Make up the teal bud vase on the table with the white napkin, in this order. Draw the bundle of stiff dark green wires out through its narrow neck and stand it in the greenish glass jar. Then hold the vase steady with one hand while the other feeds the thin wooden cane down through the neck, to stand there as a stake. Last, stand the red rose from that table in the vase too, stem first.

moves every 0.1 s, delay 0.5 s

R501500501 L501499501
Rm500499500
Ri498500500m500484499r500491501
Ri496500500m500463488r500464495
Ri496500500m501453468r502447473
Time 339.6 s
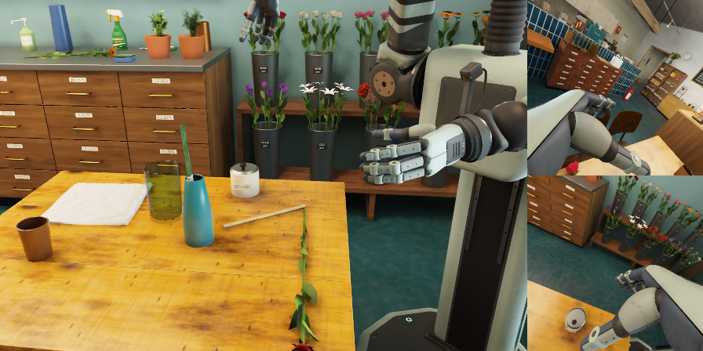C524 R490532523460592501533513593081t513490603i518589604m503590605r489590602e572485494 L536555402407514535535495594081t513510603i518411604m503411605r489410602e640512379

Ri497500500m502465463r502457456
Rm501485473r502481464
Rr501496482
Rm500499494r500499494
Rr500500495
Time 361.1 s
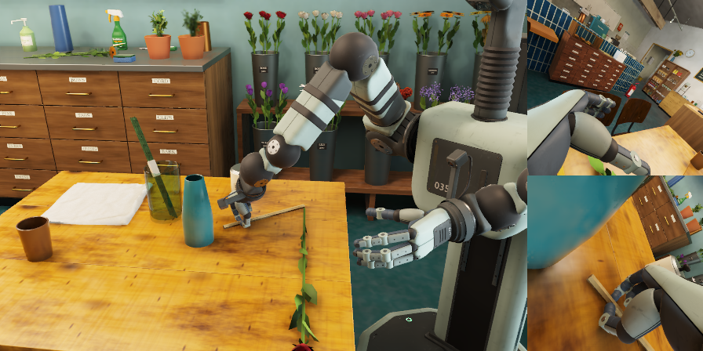C524 R483635492508600504454500589000t515529590i516546592m506537553r492535548e541536477 L536587402407514535535495594081t513510603i518411604m503411605r489410602e640544379

Li501500500r500507501
Lm501500500r500532497
Li502500500m502500500r501553476
Lr502546460
Lr501523459
hold
Lr501499491
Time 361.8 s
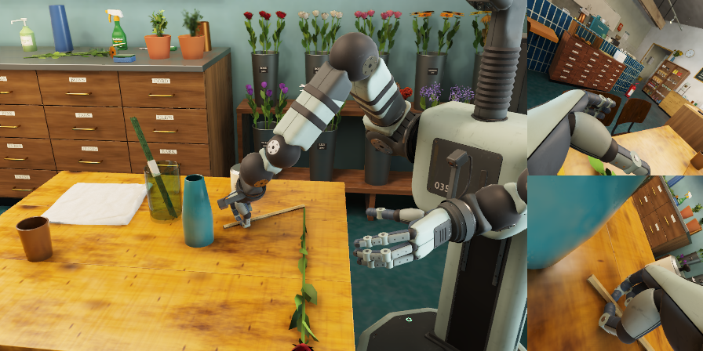C524 R483635492508600504454500589000t515529590i516546592m506538553r492535547e541537477 L536587402407514535535495594081t513510603i518411604m504411605r489422603e640544379

Lr500499497
R500498501
R500494501 Lr500500499
R500486501
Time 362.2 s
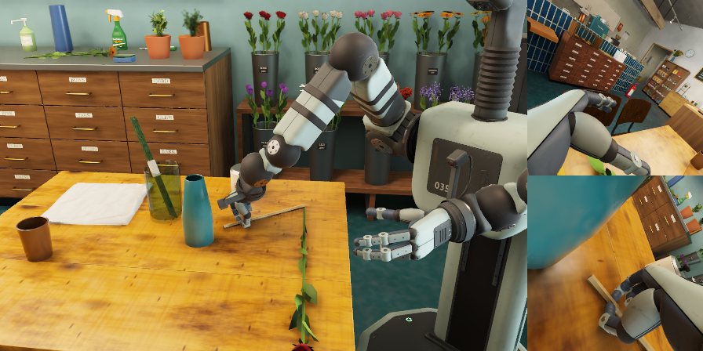C524 R483635492508600504454500589000t515529590i516546592m506538553r492535547e541537477 L536587402407514535535495594081t513510603i520411604m505411605r491467561e640544379

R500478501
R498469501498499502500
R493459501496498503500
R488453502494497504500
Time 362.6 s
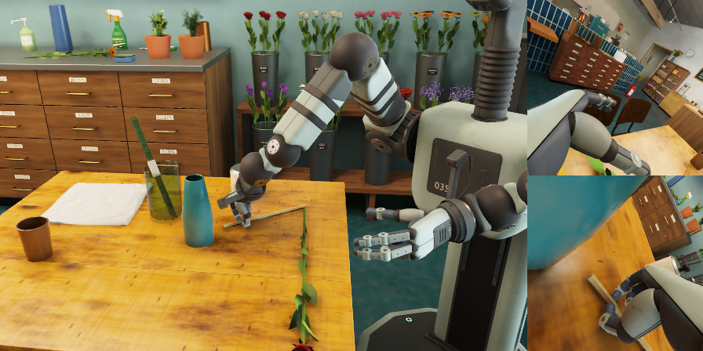C524 R482634492508600504454500589000t515529590i516546592m506538553r492535547e541536478 L535587402407514535535495594081t513511603i520411604m505411605r491466556e640544379

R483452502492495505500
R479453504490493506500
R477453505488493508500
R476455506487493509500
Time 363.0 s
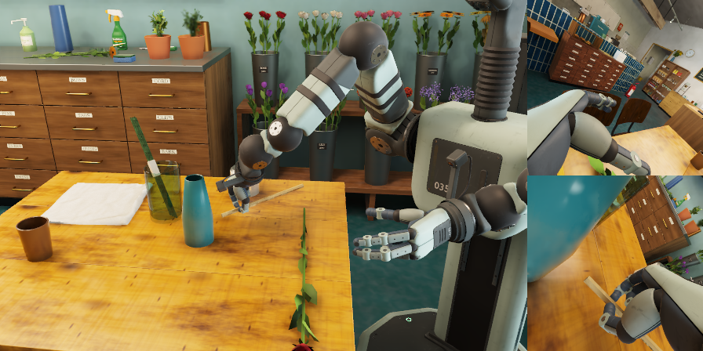C524 R481623492506600502453501589000t515529590i516546592m506538553r492535547e546532480 L536587402407514535535495594081t513511603i520411604m505411605r492466556e640544379

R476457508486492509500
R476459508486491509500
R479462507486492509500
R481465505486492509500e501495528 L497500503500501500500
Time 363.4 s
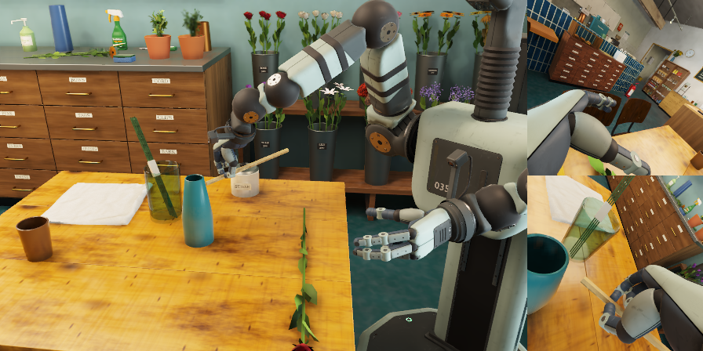C524 R472599492496599486445510583000t515529590i516546592m506538553r492535547e554521493 L536587402407514535535495594081t513511603i520411604m505411605r492466556e640544379

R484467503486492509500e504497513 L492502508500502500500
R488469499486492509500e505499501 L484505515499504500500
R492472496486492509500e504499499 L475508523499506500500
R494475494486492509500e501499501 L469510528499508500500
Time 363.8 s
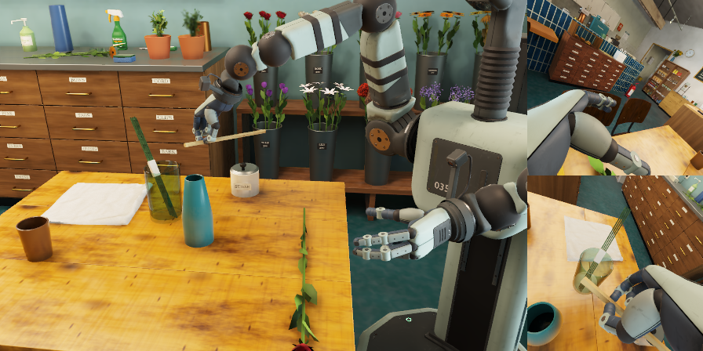C524 R461581495486593465433518572000t515529590i516546592m506538553r492535547e555516509 L536587402407514535535495594081t513511603i520411604m505411605r492466556e640544379

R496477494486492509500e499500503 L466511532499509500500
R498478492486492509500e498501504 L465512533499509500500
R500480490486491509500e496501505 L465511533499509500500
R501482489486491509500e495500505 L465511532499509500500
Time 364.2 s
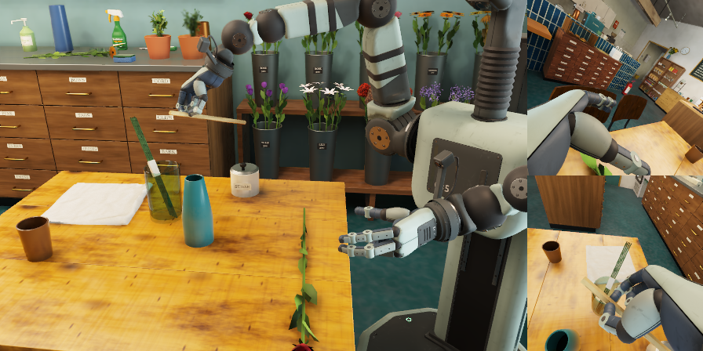C524 R455568495481582447423521561000t515529590i516546592m506538553r492535547e557515512 L530589407409515539539496592081t513511603i520411604m505411605r492466556e635544379

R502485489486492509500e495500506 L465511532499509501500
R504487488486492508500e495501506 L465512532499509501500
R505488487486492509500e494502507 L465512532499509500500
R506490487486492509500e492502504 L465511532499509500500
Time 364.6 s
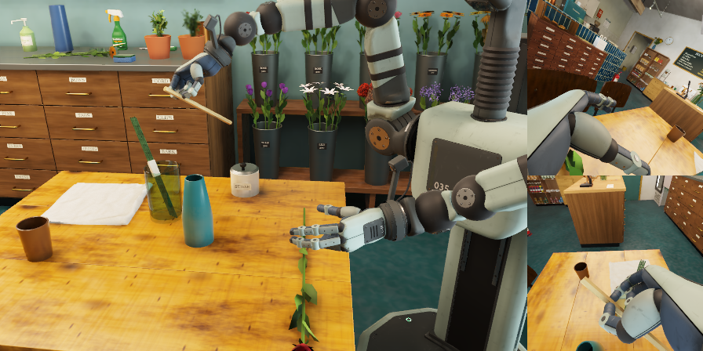C524 R453557490479564426412521543000t515529590i516546592m506538553r492535547e557515514 L512595423416516552552497585081t513511603i520411604m505411605r492466556e612548385

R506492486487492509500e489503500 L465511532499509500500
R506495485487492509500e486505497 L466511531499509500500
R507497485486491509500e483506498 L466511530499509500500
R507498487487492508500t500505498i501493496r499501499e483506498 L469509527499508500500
